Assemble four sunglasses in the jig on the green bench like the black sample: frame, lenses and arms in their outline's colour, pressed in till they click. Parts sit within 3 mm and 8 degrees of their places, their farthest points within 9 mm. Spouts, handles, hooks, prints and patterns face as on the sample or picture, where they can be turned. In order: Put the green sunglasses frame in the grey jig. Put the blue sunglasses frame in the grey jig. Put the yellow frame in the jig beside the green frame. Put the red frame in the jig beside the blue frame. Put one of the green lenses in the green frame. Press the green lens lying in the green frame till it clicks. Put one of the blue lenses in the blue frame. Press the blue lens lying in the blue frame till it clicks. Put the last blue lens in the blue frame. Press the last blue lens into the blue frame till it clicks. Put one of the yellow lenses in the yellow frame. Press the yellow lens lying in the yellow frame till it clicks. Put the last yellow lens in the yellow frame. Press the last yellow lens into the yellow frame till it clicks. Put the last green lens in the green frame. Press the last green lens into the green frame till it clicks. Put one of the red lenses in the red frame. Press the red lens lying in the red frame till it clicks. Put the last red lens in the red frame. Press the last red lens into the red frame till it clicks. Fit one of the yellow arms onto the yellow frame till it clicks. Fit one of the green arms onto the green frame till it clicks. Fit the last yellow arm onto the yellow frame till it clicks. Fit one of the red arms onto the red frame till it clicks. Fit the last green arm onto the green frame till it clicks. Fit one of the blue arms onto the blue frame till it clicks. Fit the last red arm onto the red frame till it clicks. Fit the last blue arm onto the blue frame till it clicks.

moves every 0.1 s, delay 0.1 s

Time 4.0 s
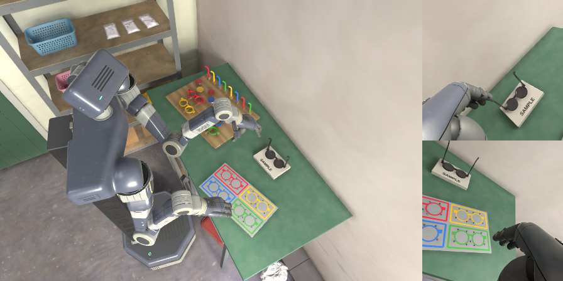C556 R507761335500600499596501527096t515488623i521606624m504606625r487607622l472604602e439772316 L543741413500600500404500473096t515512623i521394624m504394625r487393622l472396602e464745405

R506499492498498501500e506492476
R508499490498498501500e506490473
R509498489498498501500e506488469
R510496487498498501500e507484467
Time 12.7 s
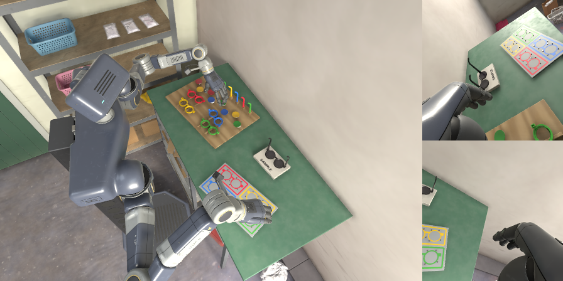C556 R535721317500600500597500526096t515488623i521606624m504606625r487607622l472604602e459706263 L506754480500600500433500574096t515512623i521394624m504394625r487393622l472396602e419726509

R499523500e500524500 L499524500e500523499
R499518500e500519500 L499518500e501519500
R498519500e500519500 L498518500e501519500
R498518500e500520500 L498518499e501519500
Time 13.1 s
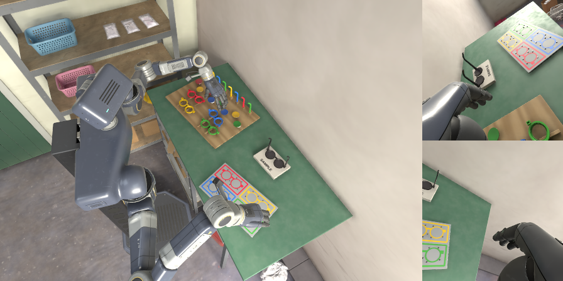C556 R535731317500600500596501526096t515488623i521606624m504606625r487607622l472604602e459715263 L506764480500600500433500574096t515512623i521394624m504394625r487393622l472396602e418736509

R499518500e500519500 L499518499e501519500
R499518500e500519500 L499518500e501519500
R499519499e500520500 L499519500e501519500
R499519500e500520500 L499519500e501519500
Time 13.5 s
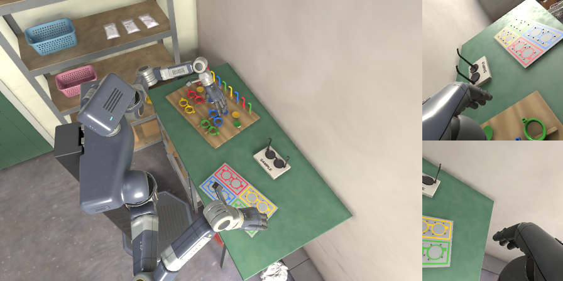C556 R535740317500600500596500526096t515488623i521606624m504606625r487607622l472604602e459724263 L506772480500600500433500574096t515512623i521394624m504394625r487393622l472396602e418744509

R499518500e501519500 L499518500e501519500
R499517500e501519500 L499517500e501518500
R499515500e501517500 L499516500e501517500
R499512500e501514500 L499512500e502514501
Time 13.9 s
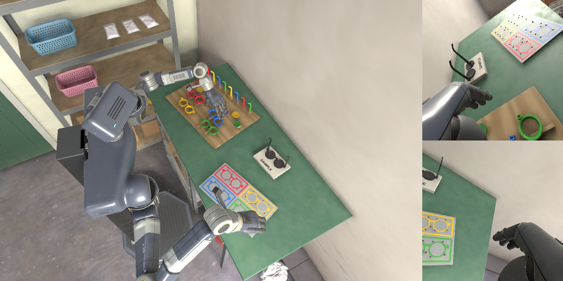C556 R535748317500600500597500526096t515488623i521606624m504606625r487607622l472604602e459732263 L506780480500600500433500574096t515512623i521394624m504394625r487393622l472396602e418753509

L499505500e502508501
hold
hold
hold
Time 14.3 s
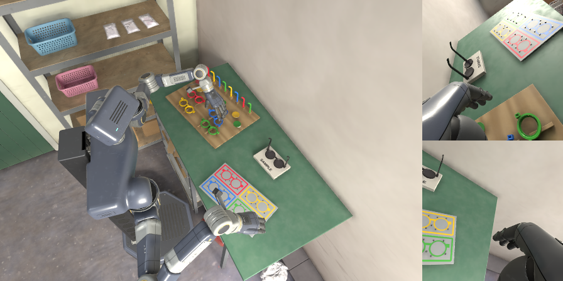C556 R535749317500600500597500526096t515488623i521606624m504606625r487607622l472604602e459734263 L506782480500600500433500574096t515512623i521394624m504394625r487393622l472396602e419755509

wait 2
Li499500500m500504500
Li498500500m500524497r500516501l500505502
Li496500500m501550480r500543492l502529507
Li495500500m502555456r502562465l506558491
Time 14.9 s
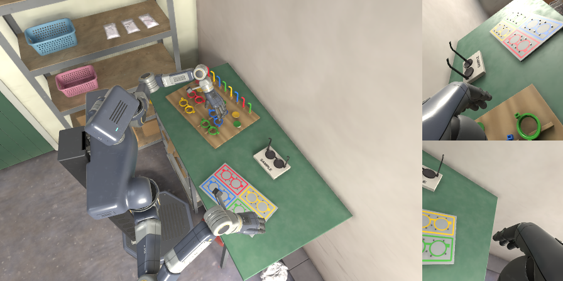C556 R535749317500600500597501526096t515488623i521606624m504606625r487607622l472604602e459734263 L506782480500600500433500574089t515512623i519394624m504421621r487413622l472405606e419755509

Lm502534457r503548448l507558463
Lm501512474l505532455
Lm500503492r501503480l501507470
Lm500501495r500500495l500500490
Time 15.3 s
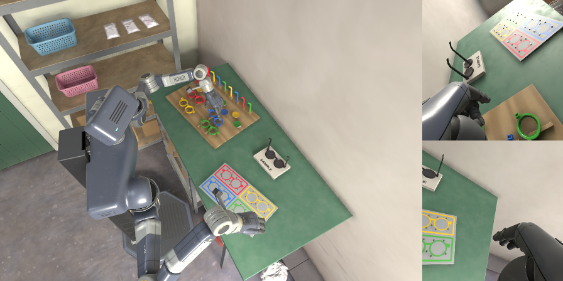C556 R535749317500600500597501526096t515488623i521606624m504606625r487607622l472604602e459734263 L506782480500600500433500574071t515512623i515396624m506456579r490461571l479461565e419755509

Lt500498501i500502501r500499496l500500494
R499499499502499500500 L498502500t500490501i500511501
R499497498504499500500 L497505500t500488501i500512501
R499494496508499501500 L496514499t500487501i500512496r500500499
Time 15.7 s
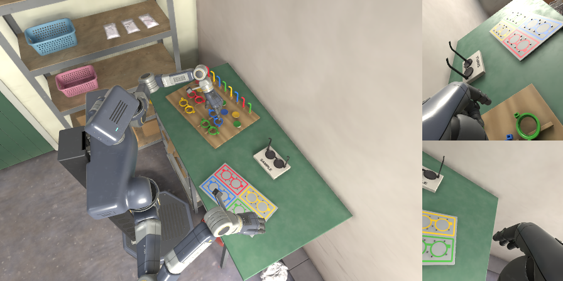C556 R535749317499600503596500527096t515488623i521606624m504606625r487607622l472604602e459735263 L506783480500600500433500574059t515505624i515407626m506456575r490460567l478461560e418755509

R500492495512498502500 L494524498i500510489
R500491494513498503500 L493533498i501512483e489517495
R500491494514498503500 L492539499t500499497i501510486
R501491494514498503500 L492537499499500500500t500495493i501510493
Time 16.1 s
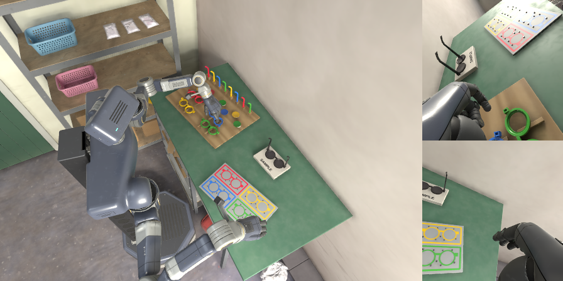C556 R536745315495597522595498530096t515488623i521606624m504606625r487607622l472604602e459741263 L503797479500600500433500574042t515496625i516422609m506456575r490460566l478461559e414763507

R501491495513497503500 L493532499t500490486i500503498
R500493496510498502500e502505501 L495523499t500489484i500505500
R499496497507499501500e499501500 L497514500t500490488
R499498499e500500500 L498507500t501491494
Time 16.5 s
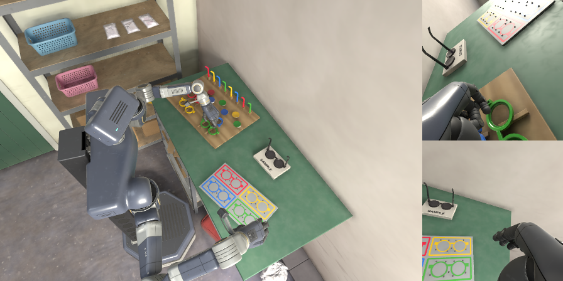C556 R536742314491592537595497532096t515488623i521606624m504606625r487607622l472604602e459743263 L501808479500600499433500574026t516483608i517429608m506456575r490460566l478461559e411770504

R499499500501500500500e503501501 Lt500497499i501506498m500500499r500500499
Lt500502500i500500499r499500500
Lt501498500i500499500r499500500
Lt501495498i501503499r500500499
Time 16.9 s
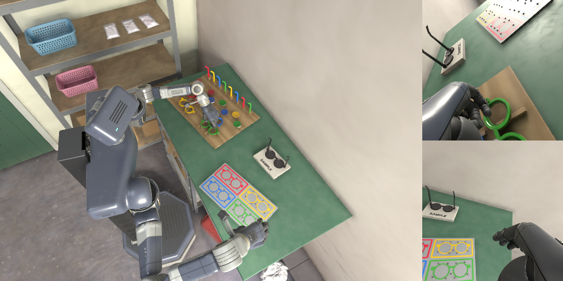C556 R536742314490592538595497532096t515488623i521606624m504606625r487607622l472604602e459744263 L501808479500600499433500574022t516481607i517430607m506456574r490460566l478461559e411770503

Lt500499500i500499501m500500501r501500500
Lt500499500
hold
R499499499
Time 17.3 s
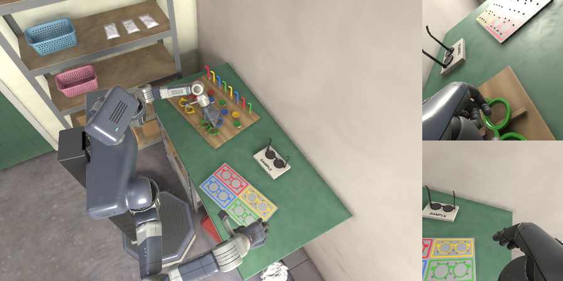C556 R536742314490592538595497532096t515488623i521606624m504606625r487607622l472604602e459744263 L501808479500600499433500574019t517477607i517430608m506456575r491460566l478461559e411770503

hold
hold
L499504501
L498508501
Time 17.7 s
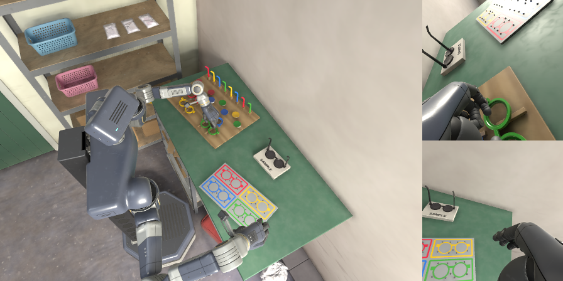C556 R536742314490592538595497532096t515488623i521606624m504606625r487607622l472604602e459744263 L501809479500600499433500574019t517477607i517430608m506456575r491460566l478461559e411770503

L498512501
L499515501e499503498
L499513501
L499509501
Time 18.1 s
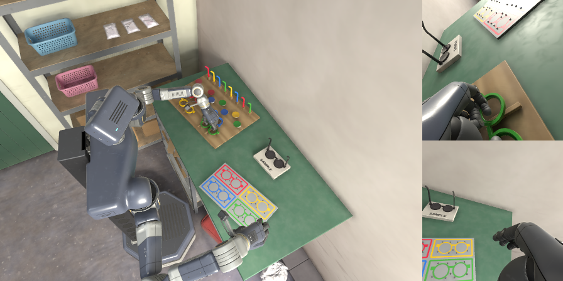C556 R536742314490592538595497532096t515488623i521606624m504606625r487607622l472604602e459744263 L501815479500600499433500574019t517477607i517430608m506456575r491460566l478461559e410772502

L499505500
L499501500501500500500
hold
Lt501496500
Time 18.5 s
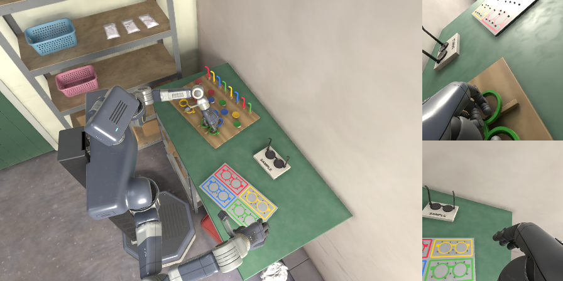C556 R536742314490592538595497532096t515488623i521606624m504606625r487607622l472604602e459744263 L501816479500600500433500574019t517477607i517429608m506456575r491460566l478461559e410773502

Lt501492500
Lt500497499i500503499m500500498r499500499l501500499
Lt500499499i501504499m500500497r500500497l501500497
Li501505498m500500497r500500497
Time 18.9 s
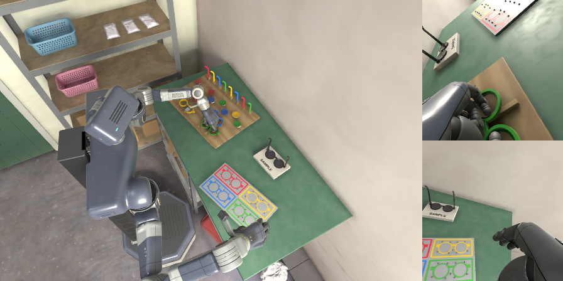C556 R536742314490592538595497532096t515488623i521606624m504606625r487607622l472604602e459744263 L501816479500600500433500574014t517472606i517430608m506456573r490460565l479461558e410773502

Lt500500499m500500497r500500497l501500497
Lt500499499i500505498m500500497r500500497l501500498
Lt500498500m500500497r500500497l500500498
Lm500500497r500500497l500499498
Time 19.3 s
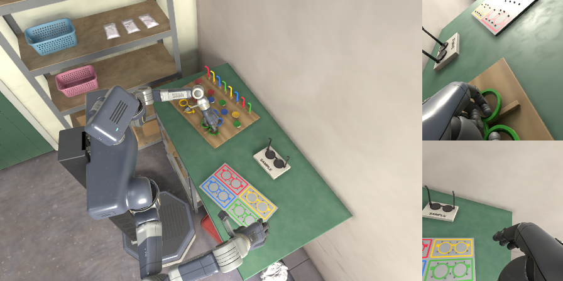C556 R536742313490592538595497532096t515488623i521606624m504606625r487607622l472604602e459744263 L501816479500600500433500574013t517472605i517432607m506456569r490460561l479461555e410773502

Lm500500497r500499498
Li500504499m500500497l500499499
Lt500498499m500500497r499499499l500499499
Lm500499498r499499499l500499499
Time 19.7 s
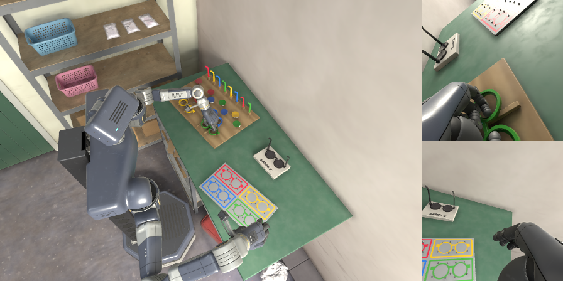C556 R536742314490592538595497532096t515488623i521606624m504606625r487607622l472604602e459744263 L501816479500600500433500574012t517471606i517433607m506456565r490459559l479460553e410772502

hold
Li500504499r500499499
Lr500499499
Lt500497499
L499499500i501504499
L499494500
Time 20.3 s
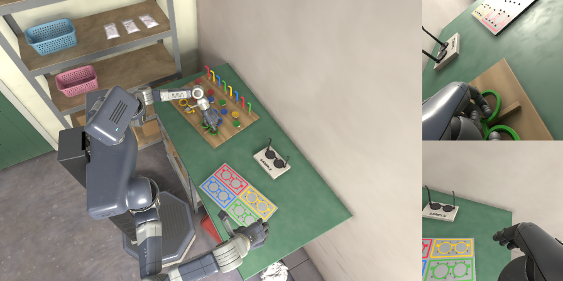C556 R536742314490592538595497532096t515488623i521606624m504606625r487607622l472604602e459744263 L501816479500600500433500574012t517471606i517433607m506455564r490458558l479459552e410772502

L499487499
L502481491
L505478480
L509483469e515493504
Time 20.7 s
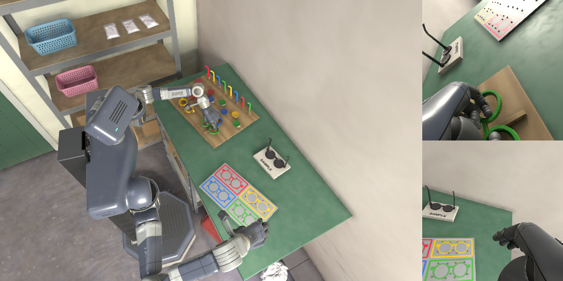C556 R536742314490592538595497532096t515488623i521606624m504606625r487607622l472604602e459744263 L502809475500600500433500574012t517471606i518434607m506455564r490458558l479459552e412770503

R499500500 L512491460500499500500e520496502
L514497454e524500499
L515498452e528501497
L515499451e532500495
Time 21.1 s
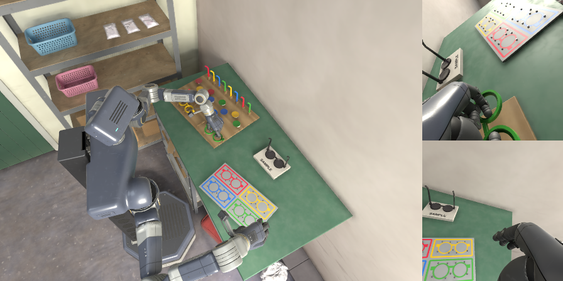C556 R536742314490592538595497532096t515488623i521606624m504606625r487607622l472604602e459744263 L509806456499600500432499573012t517471606i518434608m506455564r490458558l479459552e423769503

L515500450e534500493
L515500450500499499500e536500490
L515500451e538499487
L515500451499499500500e539498484
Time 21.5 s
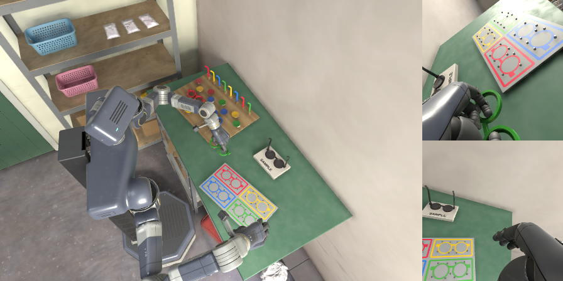C556 R536742314490592538595497532096t515488623i521606624m504606625r487607622l472604602e459744263 L517807434500600501432499573012t517471606i518434608m506455564r490458558l479459552e439768499

L515500451e539499480
L516499451e539498477
L515499452500499499500e538496474
L515500451e537496471
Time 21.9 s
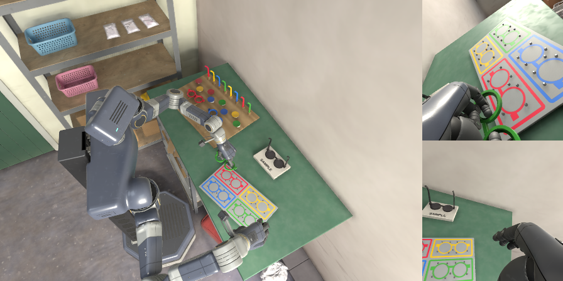C556 R536742314490592538595497532096t515488623i521606624m504606625r487607622l472604602e459744263 L524807412499600500431499572012t517471606i518434608m506455564r490458558l479459552e457767489

L515500451e535496468
L515499452e533495465
L515499452500499499500e530494462
L515500451e527494460
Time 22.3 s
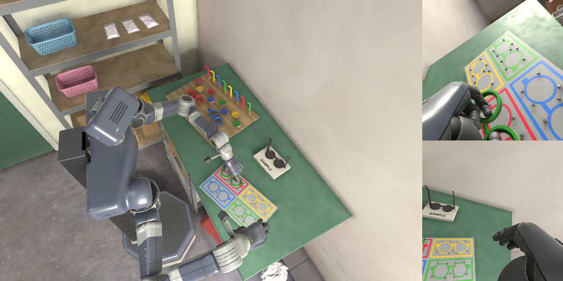C556 R536742313490592538595497532096t515488623i521606624m504606625r487607622l472604602e459744263 L532807389499600501430499572012t517471606i518434608m506455564r490458558l479459552e472764474

L515500451e524493458
L515499452e521492456
R498499501 L515499453499499499500e518491454
L514500454e514492454
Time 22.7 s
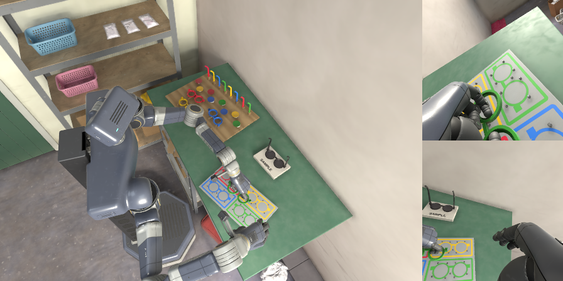C556 R536742313490592538595497532096t515488623i521606624m504606625r487607622l472604602e459744263 L539807367499600500430499571012t517471606i518434608m506455564r490458558l479459552e482760454

L513502457e510493453
L512506462500499500500t501496498i500503499e505495456
L509510470e502497462
L505512484
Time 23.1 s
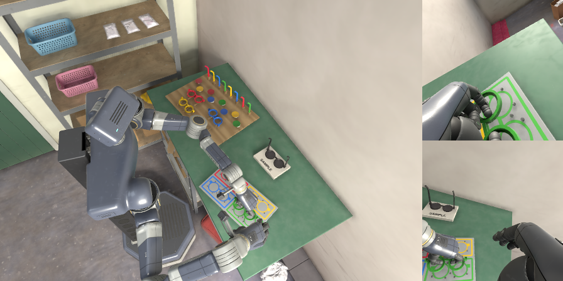C556 R536742313490592538595497532096t515488623i521606624m504606625r487607622l472604602e459744263 L545810350499600501429499570012t518471606i517433608m506455564r490458558l479459552e485758435

L502511496
L499507502
L498502502
L499500501500500499500
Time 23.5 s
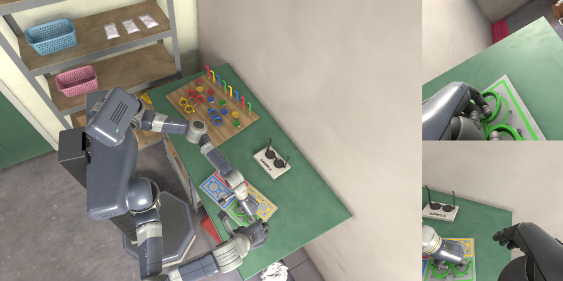C556 R536742314490592538595497532096t515488623i521606624m504606625r487607622l472604602e459744263 L545813349499600500429499570012t518471605i517433608m506455564r490458558l479459552e485759433

hold
hold
L498501502498501500500
L498503502497502500500
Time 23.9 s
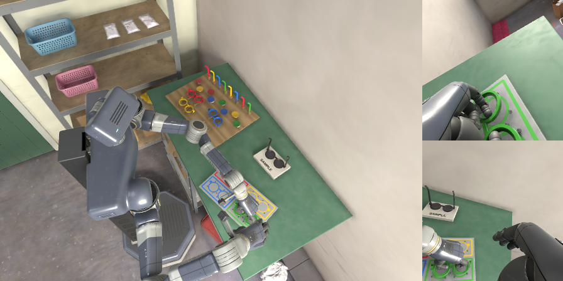C556 R536742313490592538595497532096t515488623i521606624m504606625r487607622l472604602e459744263 L545814348500600499429500571012t518471605i517433608m506455564r490458558l479459552e484760434

L498505502497503499500
L498507502497503499500
L498508501
L498507501t500497499
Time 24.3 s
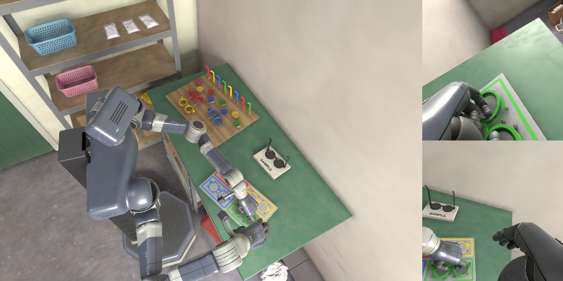C556 R536742314490592538595497532096t515488623i521606624m504606625r487607622l472604602e459744263 L545817349500600496432503573012t518471605i517433608m506455564r490458558l479459552e483763435

L498504501t500499500i500501500
L499501501t500501500i500499500
Lt500502500i500498500
Lt500504500i500496500
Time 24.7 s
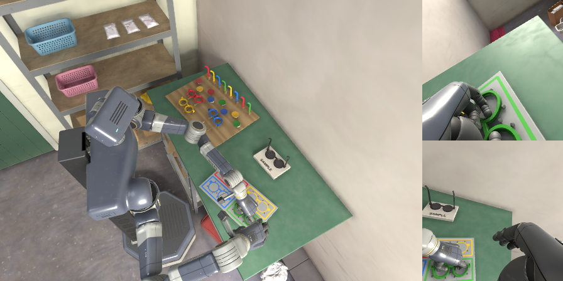C556 R536742313490592538595497532096t515488623i521606624m504606625r487607622l472604602e459744263 L545818349500600496432504573013t518472605i517433608m506455564r490458558l479459552e483764435

hold
Li499497500
Lt499502500
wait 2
Lt500501501
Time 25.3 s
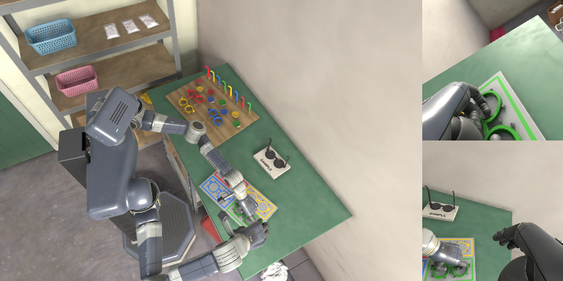C556 R536742313490592538595497532096t515488623i521606624m504606625r487607622l472604602e459744263 L545818349500600496432503573018t517476605i517429607m506455564r490458558l479459552e483764435

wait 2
L498494501i500501500
L498486501
L499475502499500500500m500501503r500500502l500500502
L498468507499499501500m500501506r500500504l500500503
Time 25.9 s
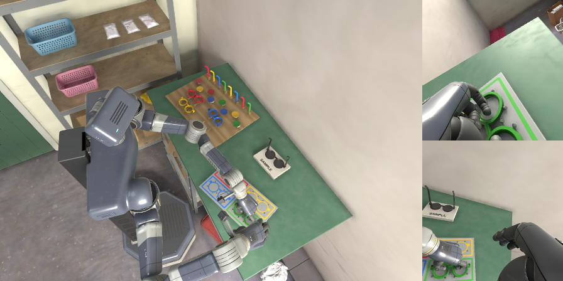C556 R536742313490592538595497532096t515488623i521606624m504606625r487607622l472604602e459744263 L545814349500600496432503573019t517476606i517430607m506455564r490458558l479459553e484762436

L498471520497495502500m500501507r500501504l500501503e503490521
L497477533496492504500m500500506r500500503l500500503e499496533
L496485545495490506500m500500504r500500502l500500502e494504539
L495491550494489506500r500500502l500500502e489508543
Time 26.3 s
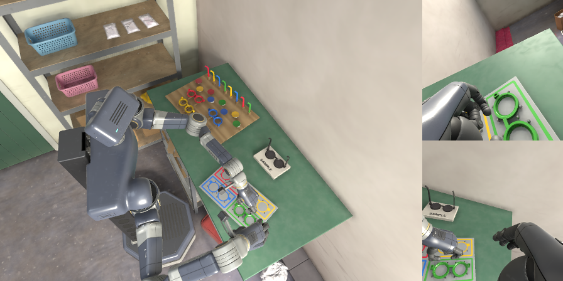C556 R536742313490592538595497532096t515488623i521606624m504606625r487607622l472604602e459744263 L544803359497600491425504567018t517476606i517430607m506456572r490458562l478459556e483760450

L495495553494488507500r500500502e485509542
L494496554495488508500e482510539
L494496554495488508500t499501500r500501501l501500501e481509536
L495496553495488508500r500501501e480508533
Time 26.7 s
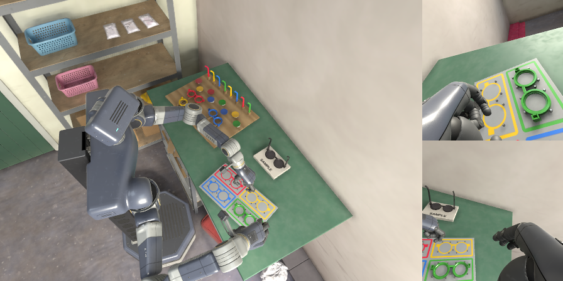C556 R536742314490592538595497532096t515488623i521606624m504606625r487607622l472604602e459744263 L542801383489597480414501551018t517476606i517430607m506457574r490458564l478460558e475765469

L496496553496488508500l500501501e479506530
L495496554496489508500r500501501l500501501e479504527
L495497554496489509500e479503525
L495497554497488509500r500500501e481501522
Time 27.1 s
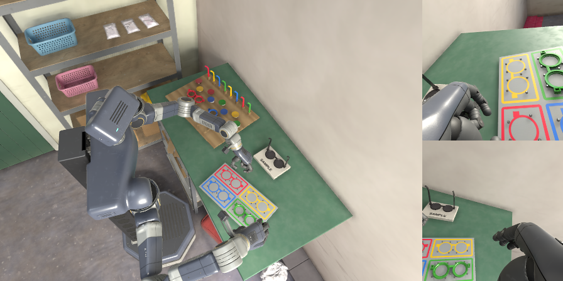C556 R536742313490592538595497532096t515488623i521606624m504606625r487607622l472604602e459744263 L540799406482594471407493535019t517477606i517430607m506457574r490460566l478461559e465767482

L495496554498488509500e482499520
L494496554498488510500e483497518
L494497553498486511500e485495516
L493498551499485512500e488494514
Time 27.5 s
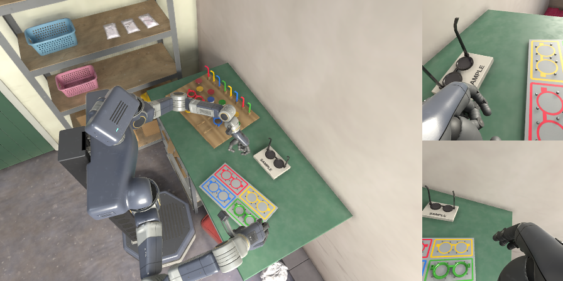C556 R536742313490592538595497532096t515488623i521606624m504606625r487607622l472604602e459744263 L537797430475589462404480517019t517477606i517430607m506457574r490460566l478461559e456766490

L492499547500484513500e492492511
L492499541500484513500e494491509
L492500535501484513500e497490507
L492501530503485513500e499489506
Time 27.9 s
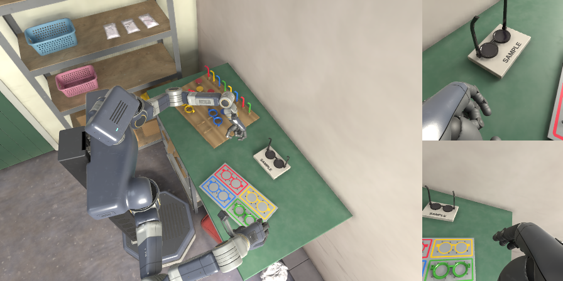C556 R536742314490592538595497532096t515488623i521606624m504606625r487607622l472604602e459744263 L534797449468583454408461493019t517477606i517430607m506457574r490460566l478461559e453763495

L492501525504485512500
L491502521504485511500
L491502519505485511500
L491502517507486511500
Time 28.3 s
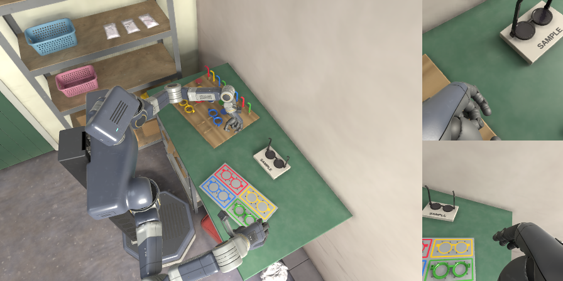C556 R536742314490592538595497532096t515488623i521606624m504606625r487607622l472604602e459744263 L530798460465579451421446470019t517477606i517430607m506457574r490460566l478461559e452759497

L491502516508486510500
L491502516508485509500
L491502516509485508500
L491501516510486507500
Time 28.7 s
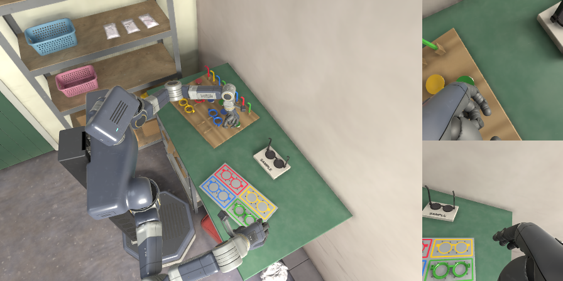C556 R536742314490592538595497532096t515488623i521606624m504606625r487607622l472604602e459744263 L527799467464580451439440447019t517477606i517430607m506457574r490460566l478461559e453756497

L490501516510485506500e502490502
L490501516511485506500e501490502
L490501516512485505500e502492501
L491502514512484504500e502495500
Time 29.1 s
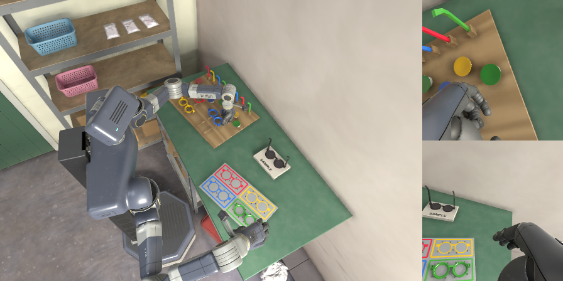C556 R536742314490592538595497532096t515488623i521606624m504606625r487607622l472604602e459744263 L523800474467584457460446426019t517477606i517430607m506457574r490460566l478461559e454752498

L491502515512484502500e500496501
L490501515512484502500
L490501515513483501500e501493501
L490501515513483500500e501485503
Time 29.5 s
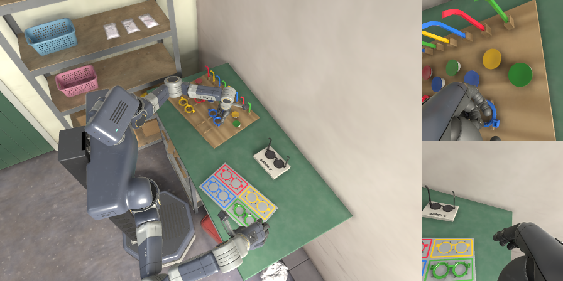C556 R536742314490592538595497532096t515488623i521606624m504606625r487607622l472604602e459744263 L519801481474590465483460410019t517477606i517430607m506457574r490460566l478461559e453750499

L490501515513483499500e500480504
L490501515513482498500e501477503
L490501515513482496500e501480502
L490502515513482495500e500486501
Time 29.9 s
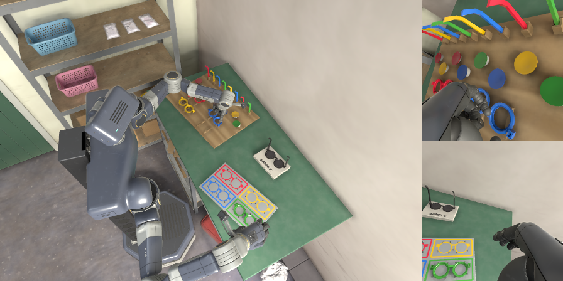C556 R536742314490592538595497532096t515488623i521606624m504606625r487607622l472604602e459744263 L515802488483596479508480402019t517477606i517430607m506457574r490460566l478461559e453741501

L490502514512482495500e501488500
L490503513511482494500e501488500
L491505512510483494500e501490500
L492507511508486495500e502496499
